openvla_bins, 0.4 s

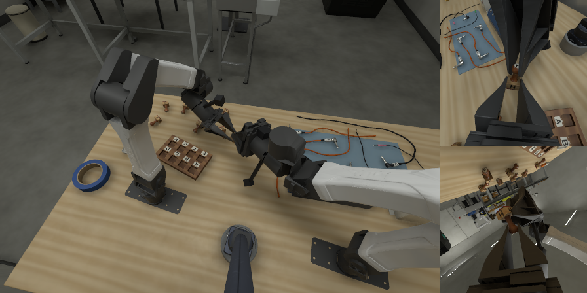R 50 -31 608, -52 -60 61, -85 27 -45, 16. L 39 -35 633, 68 69 24, -67 72 -18, 24. Camera 1453, 0 -56 -83

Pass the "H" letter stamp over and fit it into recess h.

128 128 128 128 128 128 43 128 128 128 127 128 127 144
